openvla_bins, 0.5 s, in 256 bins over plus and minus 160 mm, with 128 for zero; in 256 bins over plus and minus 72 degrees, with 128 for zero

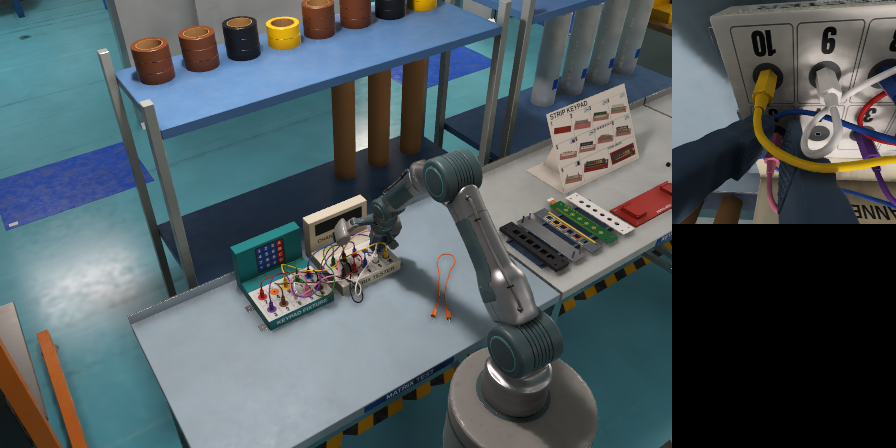R 124 69 1967, -11 48 87, -97 13 -19, 10. Base. Camera 1347, -3 -78 -63

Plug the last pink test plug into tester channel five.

127 124 126 123 130 127 72 128 128 128
